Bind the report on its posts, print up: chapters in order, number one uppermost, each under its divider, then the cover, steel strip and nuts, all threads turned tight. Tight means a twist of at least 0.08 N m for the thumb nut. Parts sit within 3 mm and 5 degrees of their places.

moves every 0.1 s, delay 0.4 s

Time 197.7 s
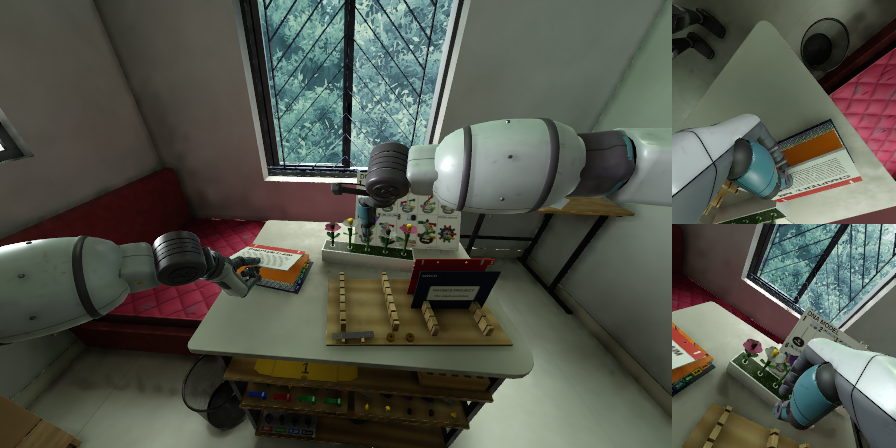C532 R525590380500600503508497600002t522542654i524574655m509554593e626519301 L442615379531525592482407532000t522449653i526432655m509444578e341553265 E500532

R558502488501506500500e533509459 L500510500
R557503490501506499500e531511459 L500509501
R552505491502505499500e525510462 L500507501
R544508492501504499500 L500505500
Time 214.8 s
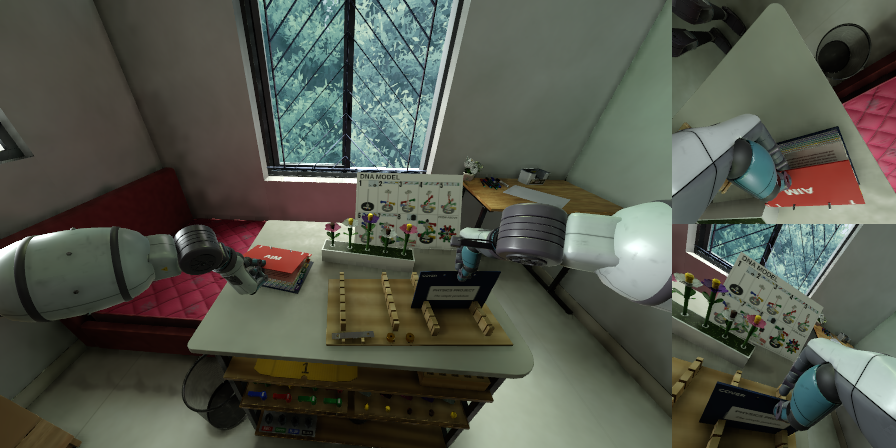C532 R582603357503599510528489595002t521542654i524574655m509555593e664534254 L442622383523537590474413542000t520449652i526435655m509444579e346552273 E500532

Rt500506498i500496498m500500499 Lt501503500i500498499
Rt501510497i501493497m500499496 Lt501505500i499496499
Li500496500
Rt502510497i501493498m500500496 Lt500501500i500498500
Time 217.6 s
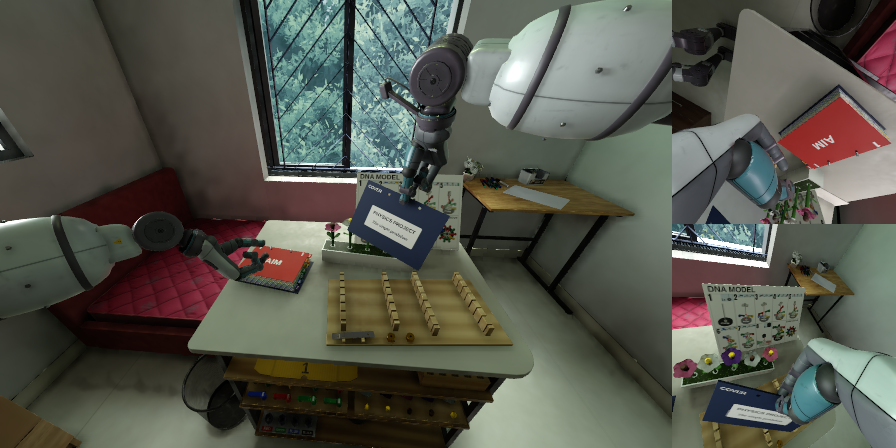C532 R540556370467593486574535558000t521550653i526567655m509556579e630505293 L447602379567514573472414543006t521461653i523423655m509446593e339553261 E500532

R450504517489522513500e465508523 L510491510519521482500
R453503516489521512500e468511520 L511491510519521482500
R458503513490519511500e471512518 L511492510517519484500
R467503510492515509500e479509512 L510494508514516487500
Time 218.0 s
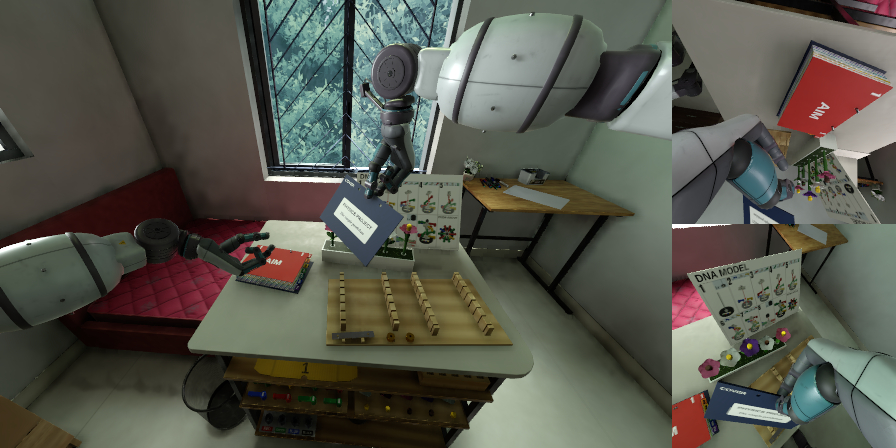C532 R520557377448584484580554527000t521550653i526567655m509556579e615507305 L451597382584482551462413532006t521461653i523423655m509446593e342566262 E500532

R480501506495510506500 L507495505510511491500
R491499502498505503500 L505497502505506494500
R497498500 L502498500502502497500
R499500499500500501500
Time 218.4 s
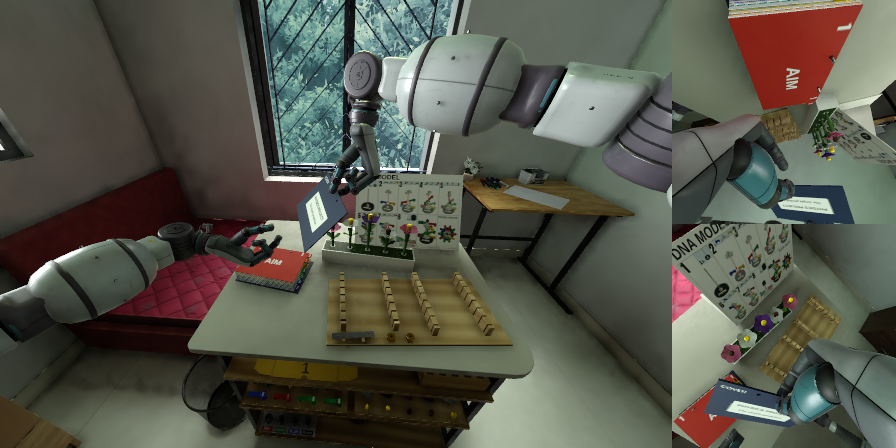C532 R498558384431572490572569492000t521550653i526567655m509556579e600511314 L455592384586452516450417523006t521461653i523423655m509446593e354581274 E500532

Rt504514495
hold
hold
hold
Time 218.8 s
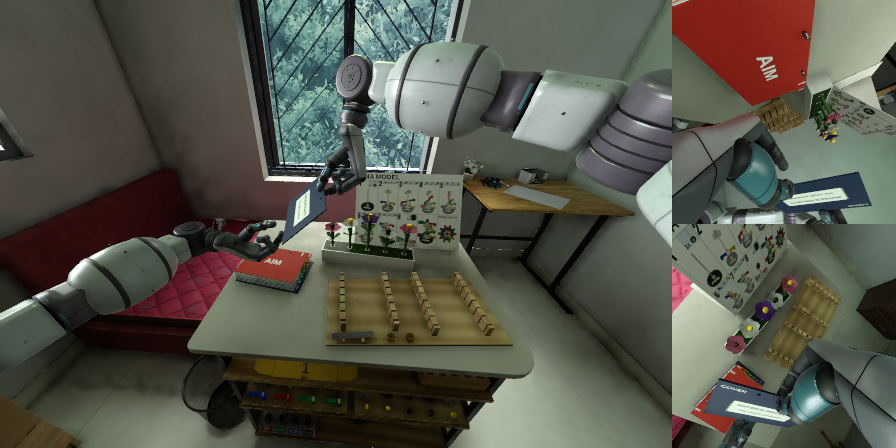C532 R492558386426567494567572481000t521550653i526567655m509556579e596512317 L457590385582443501444420521006t521461653i523423655m509446593e361586281 E500532

L503497501501500500500
L507494502502500500500
L511491503503499500500
L514489503504499500500
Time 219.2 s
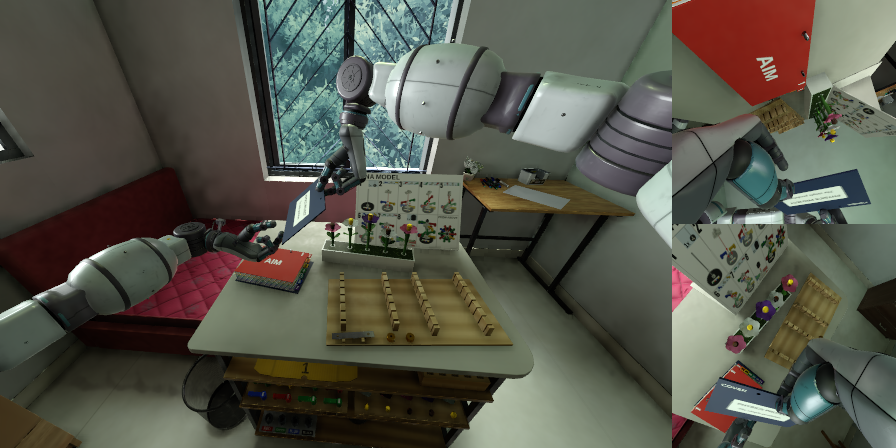C532 R492558386426567494567572481000t522550653i526567655m509556579e596513316 L457590385582443501444420521006t521461653i523423655m509446593e361586280 E500532

L514488503
L513488501
L510491500
L507494500t500497500i500501500
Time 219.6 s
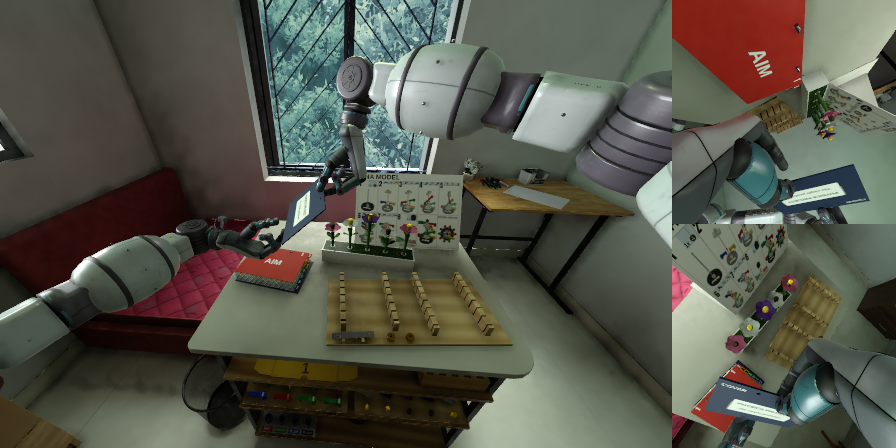C532 R492558386426567494567572481000t522550653i526567655m509556579e596513316 L460587386582443500444419519006t521461653i523423655m509446593e362586281 E500532

L504497500t500494500i500504500
hold
L500500500t500495500i500504500
Lt500495500i500504500
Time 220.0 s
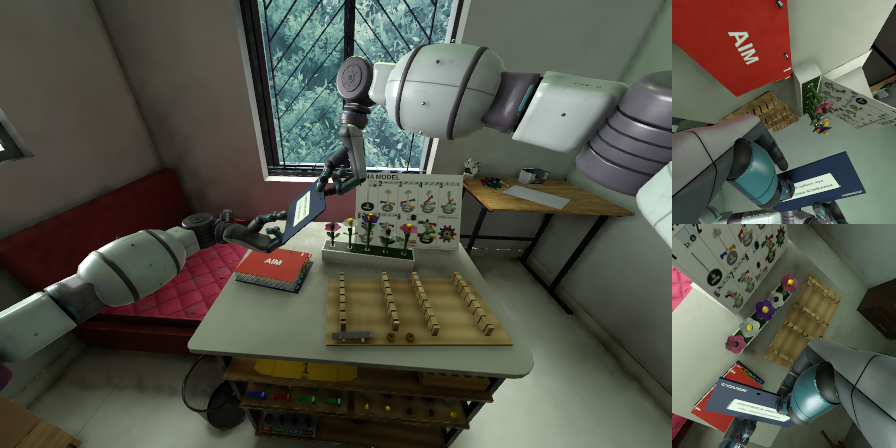C532 R492558386426567494567572481000t522550653i526567655m509556579e596513317 L466582386582443499444419517006t521461653i523423655m509446593e363585284 E500532

Lt500495500i500504500
Lt500495500i500505500
Li500505500
Lt501496498i501504498m500500499
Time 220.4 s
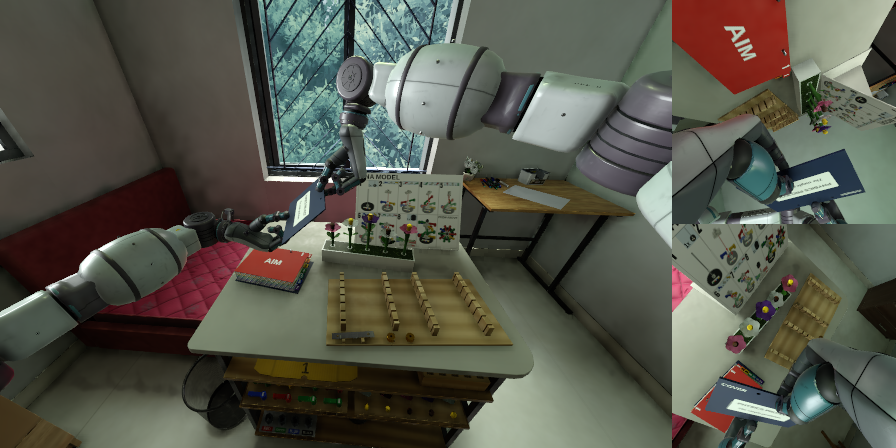C532 R492558386426567494567572481000t522550653i526567655m509556579e596513316 L466582386582443499444419517000t521455653i524427655m509446593e363585284 E500532

Lt502487495i502512495m500500497
Lt503479492i504519492m500501496
Lt503478491i504520491m500500496
Rt503510497i501489496 Lm500500496
